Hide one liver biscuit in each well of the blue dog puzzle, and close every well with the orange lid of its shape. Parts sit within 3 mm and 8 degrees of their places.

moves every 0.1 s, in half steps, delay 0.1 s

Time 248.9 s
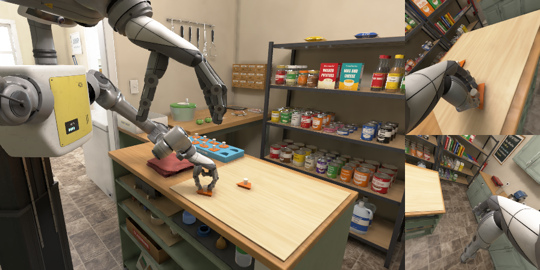C517 R490522348500600500600500498104t509490633i525612635m507613635r489613631e381472316 L503621467500600500401500484022t515469634i526431635m507432636r489456571e445590544

Lt501496500i500505500m500506500
Lt501496500i500505500m500506500
Lt501496500i500505500m500506499
Lt500501500i500506500m500506499
Lt500498499i499502499m500502499
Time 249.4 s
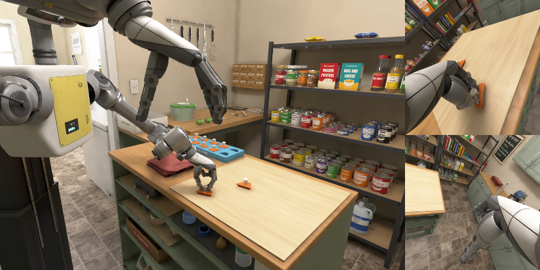C517 R490522348500600500600500498104t509490633i525612635m507613635r489613631e381472316 L503621467500600500401500484011t516465635i526437636m507440636r489456571e445590544

Lt501492498i499502499m499502499r500500499
Lt502486496i499502498m499503498r500500497
L497496500t501487496i499504498m499504497
L497478500t501491498i499506498m500505498r500500497
L499456504t500494499m500504499r500500497
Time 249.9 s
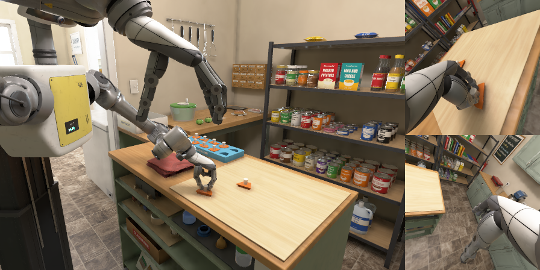C517 R490522348500600500600500498104t509490633i525612635m507613635r489613631e381472316 L503621467500600500401500484007t516462633i526437635m506441635r489456568e445590544

L513436520t500494499m500503499r500500497
L526428538500502500500t500493498i499505498r500500497e526460525
L543438563500504500500t500492498r500499497e519452547
L555458583500504500500t500492498r500499497e504456561
L561478597500506500500t500493498e490462568
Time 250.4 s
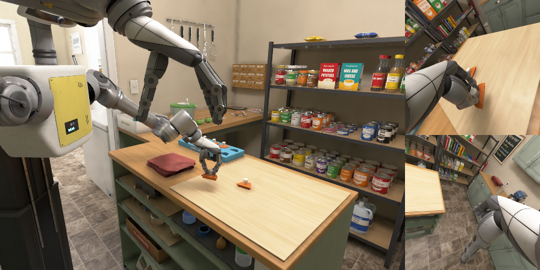C517 R490522348500600500600500498104t509490633i525612635m507613635r489613631e381472316 L510606476500600500401500486007t516463634i526438635m506442635r489455564e450583549

L560492602500508500500t500492498i498506499r500499498e482466569
L558498605500510497500t500491497i498506498m500503498e478466569
L555498605500510497500t500490497i498507498m500504498r500499498e474466566
L551498607500512497500t500490497e473466562
L547498609500514497500t500490497e471466558
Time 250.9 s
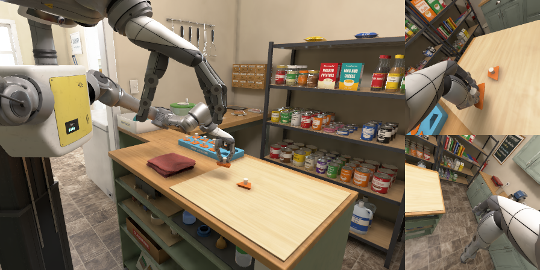C517 R490522348500600500600500498104t509490633i525612635m507613635r489613631e381472316 L526604502500600500400500494007t516463634i526437636m506442635r489454561e445573567

L543498611500516497500t500490497m500503499e470464555
L540500612500518497500t500490497e471464551
L536498614500518497500t499490497i499508497e473464545
L532500613500516497500t499490497e473464542
L528500615500516497500t499490497
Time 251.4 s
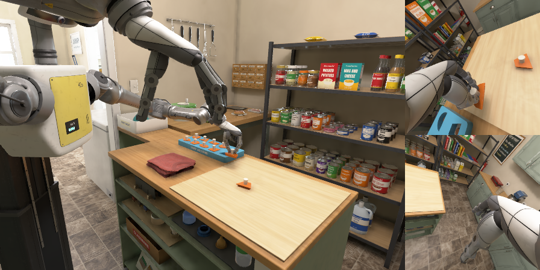C517 R490522349500600500600500498104t509490633i525612635m507613635r489613631e381472316 L538604531501600500400501510007t516463634i526438636m507442635r489454560e438563581

L525500615500516497500t499490497
L522498613500514497500t499490497
L517498606500512497500t499490497
L513498595500510497500t499490497
L510500586500508497500t499490497
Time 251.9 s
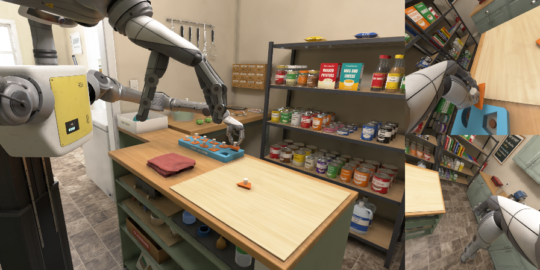C517 R490522349500600500600500498104t509490633i525612635m507613635r489613631e381472316 L545604560503600499403503523007t516463634i526438635m507442635r489454560e434554589

L506506575t499490497
L504512564500504500500t499490497
L501518548t499490497
L501522531t499490497
L498524516t499490497
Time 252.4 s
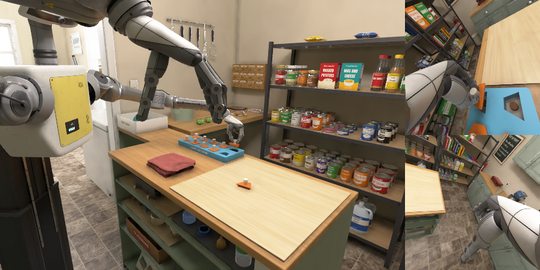C517 R490522349500600500600500498104t509490633i525612635m507613635r489613631e381472316 L547607576503600499404503527007t516463634i526438635m507442635r489454560e434551590

L496520505501502498500t498491497i498507498m500502499
L496510499t498493498i498506498m500501500
L498502499t498493498
Lt498493498
Lt498493498
